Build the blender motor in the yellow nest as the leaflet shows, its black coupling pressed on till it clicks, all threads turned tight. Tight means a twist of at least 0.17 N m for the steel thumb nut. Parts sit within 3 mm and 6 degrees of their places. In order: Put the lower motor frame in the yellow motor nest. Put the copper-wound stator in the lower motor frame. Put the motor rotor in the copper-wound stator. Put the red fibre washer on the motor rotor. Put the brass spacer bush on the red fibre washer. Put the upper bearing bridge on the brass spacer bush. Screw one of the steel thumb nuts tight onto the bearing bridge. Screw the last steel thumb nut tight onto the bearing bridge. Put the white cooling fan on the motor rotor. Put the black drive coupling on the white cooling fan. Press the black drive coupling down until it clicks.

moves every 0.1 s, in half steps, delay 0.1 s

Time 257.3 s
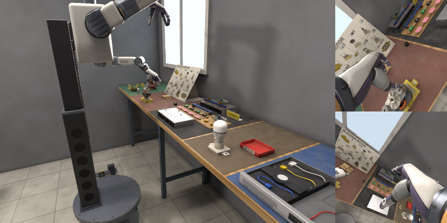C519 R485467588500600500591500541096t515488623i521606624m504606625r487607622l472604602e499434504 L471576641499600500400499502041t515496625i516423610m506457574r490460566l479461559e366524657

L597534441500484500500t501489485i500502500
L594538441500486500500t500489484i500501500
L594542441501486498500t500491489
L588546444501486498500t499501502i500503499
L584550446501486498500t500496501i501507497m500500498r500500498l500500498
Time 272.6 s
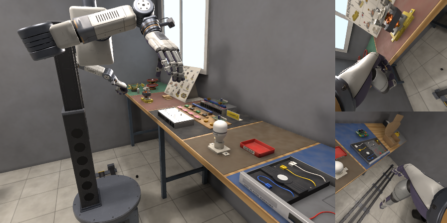C519 R499525411500600500563500422096t515488623i521606624m504606625r487607622l472604602e405495406 L399597659486594531409500459003t518466606i518440608m507456575r490460566l478461560e311513624

R500548500e497544500 L500548500e500548500
R500554500e497546500 L500554500e500552497
R500556500e497546500 L500556500e501554496
R500554500e497548500 L500554500e500550497
R500548500e499546502 L500548500e500546500
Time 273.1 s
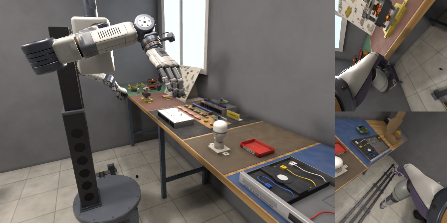C519 R499537411500600500563500422096t515488623i521606624m504606625r487607622l472604602e405506406 L399609659486594531409500459003t518466606i518440608m507456575r490460566l478461560e311524623

R500544500e500546500 L500544500e500544500
R500544500e500544500 L500542500e500544500
R500546500e500544500 L501544498e500546500
R500544500e500546500 L500544500e499544502
R500544500e500546500 L500546500e500546500
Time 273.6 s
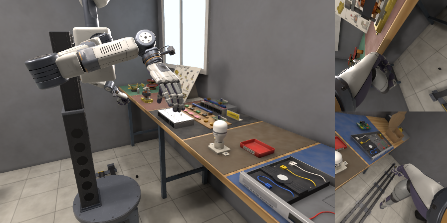C519 R499549411500600500563500422096t515488623i521606624m504606625r487607622l472604602e405517406 L399621659486594531409500459003t518466606i518440608m507456575r490460566l478461560e311536623

R500544500e500546500 L500546500e499544502
R499546502e500546500 L500546500e500546500
R500546500e500546500 L500544500e500546500
R500544500e500546500 L500544500e500546500
R500546500e500546500 L500546500e500546500
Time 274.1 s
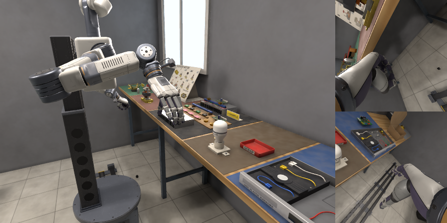C519 R499560411500600500563500422096t515488623i521606624m504606625r487607622l472604602e405528406 L399632659486594531409500459003t518466606i518440608m507456575r490460566l478461560e311547623

R500546500e500546500 L500548500e500546500
R500546500e500546500 L500546500e500546500
R500544500e500546500 L500544500e500544500
R500544500e500544500 L500544500e500544500
R500544500e500544500 L500544500e500544500
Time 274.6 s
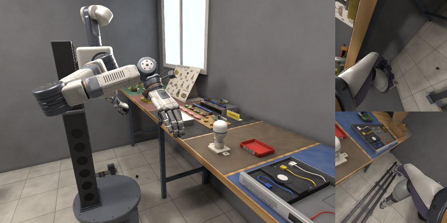C519 R499571411500600500563500422096t515488623i521606624m504606625r487607622l472604602e405539406 L399643659486594531409500459003t518466606i518440608m507456575r490460566l478461560e311558623

R500544500e500544500 L500544500e500544500
R500544500e500544500 L500544500e500544500
R500544500e500544500 L500544500e500544500
R500544500e500544500 L500544500e500544500
R500542500e500544500 L500542500e500542500
